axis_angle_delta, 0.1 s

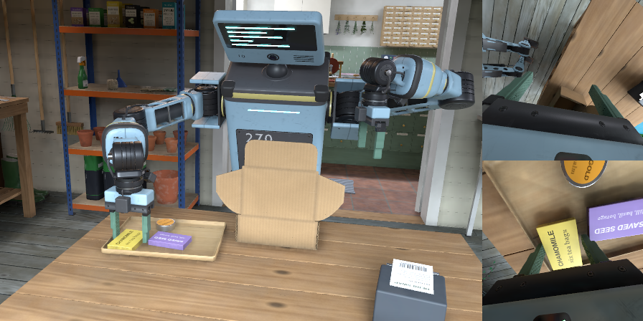R 647 -300 21, 2 1 -100, 5 100 1, 70. L 392 288 230, -2 0 -100, 97 26 -2, 110. Camera 1634 141 513, -95 -16 -26, -17 98 3

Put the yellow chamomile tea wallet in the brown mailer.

right position: 0.0 0.1 0.0; gripper: 6.7
left position: 0.0 0.0 0.0
